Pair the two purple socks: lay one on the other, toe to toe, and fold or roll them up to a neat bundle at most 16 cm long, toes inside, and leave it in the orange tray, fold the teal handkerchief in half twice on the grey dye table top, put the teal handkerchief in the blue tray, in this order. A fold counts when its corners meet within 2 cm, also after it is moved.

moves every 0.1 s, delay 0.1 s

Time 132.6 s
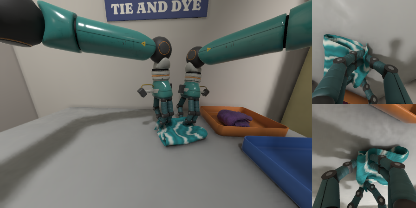C517 R529547342486598488530492405028t500477645i512521646m488522646e578477288 L508543335506600501451502587001t500511647i512493648m488493648e436478303 E506517

Rt500504500i500495500m500496500
Rt500504500i500495500m500496500
Rt500504500i500495500m500496500
Rt500504500i500495500m500496500
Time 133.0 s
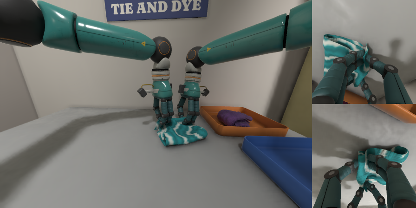C517 R529547342486598488530492405018t500481645i512515647m488517646e578477288 L508543335506600501451502587001t500511647i512493648m488493648e436478303 E506517

Rt500504500i500495500m500496500
Rt500504500i500495500m500496500
Rt500504500i500495500m500496500
Rt500504500i500495500m500496500
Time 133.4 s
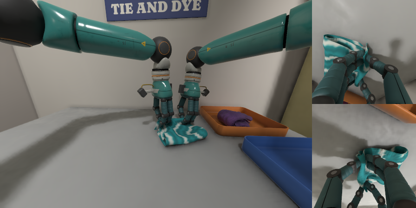C517 R529547342486598488530492405008t500486645i512510647m488513646e578477288 L508543335506600501451502587001t500511647i512493648m488493648e436478303 E506517

Rt500504500i500494499m500495500
Rt500505500i500494499m500495500
Rt500505500i500493499m500495500
Rt500501499m500494499
Ri500496498m500493499
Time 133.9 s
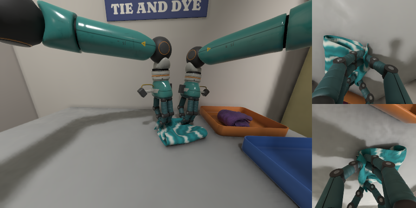C517 R529547342486598488530492405002t500489647i512507648m488509648e578477288 L508543335506600501451502587001t500511647i512493648m488493648e436478303 E506517

Rt500501499m500492499
Rt500504499i500495498m500497499
Rt500509497i500492497m500495497
Rt500513495i500489496m500493496
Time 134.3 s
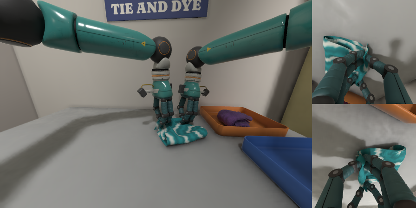C517 R529547342486598488530492405001t500488646i512505648m488506648e578477288 L508543335506600501451502587001t500511647i512493648m488493648e436478303 E506517

Rt500514494i500488495m500491495
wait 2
R500497500 L500497500500501500500
R500492500 L500494500500503500500
R500485499 L501489499500504500500
R500481499 L501485499500505500500
